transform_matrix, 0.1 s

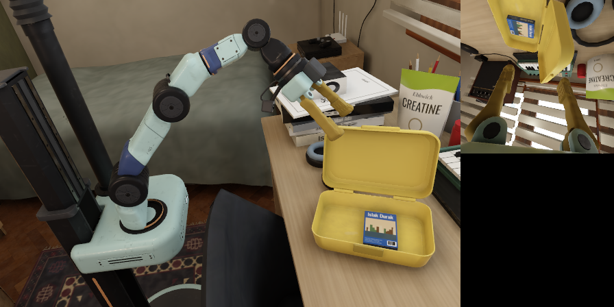R 514 -29 444, 61 -33 -73, 48 88 0, 79. Camera 337 -587 774, -6 83 -55, 99 -3 -15
matrix: -0.638 0.476 0.605 0.514 0.345 0.880 -0.328 -0.029 -0.688 -0.001 -0.725 0.444; gripper: 0.079

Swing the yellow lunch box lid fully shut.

matrix: -0.609 0.514 0.604 0.530 0.370 0.858 -0.357 -0.005 -0.702 0.006 -0.712 0.418
